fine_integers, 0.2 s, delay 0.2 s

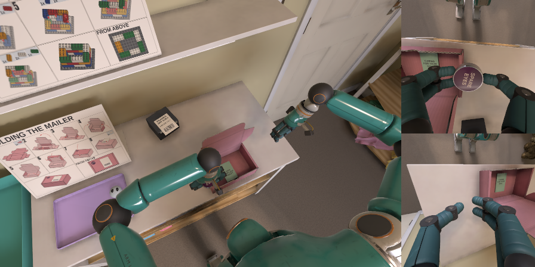R 420 -319 160, -2 34 -94, -2 94 34, 15, tips 0 -17 146, 12 15 146, -12 15 146. L 379 22 110, -1 0 -100, -3 100 0, 43, tips 0 32 129, 12 -28 130, -12 -29 130. Base. Camera 185 129 891, 45 -19 -87, -41 -91 -1
41976,-31945,16020,377,-30790,-5452,1488,0,-1661,14578,1152,1525,14641,-1151,1548,14646,37851,2205,11039,438,-31359,-48,4329,0,3175,12919,1152,-2819,13004,-1152,-2909,12986,0,0,0

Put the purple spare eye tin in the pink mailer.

42002,-31954,15993,375,-30789,-5477,1504,0,-1687,14587,1151,1513,14652,-1152,1580,14656,38276,-7892,9892,304,-31446,19,2856,0,2695,12762,1151,-2340,12885,-1151,-2527,12895,-18,-14,0
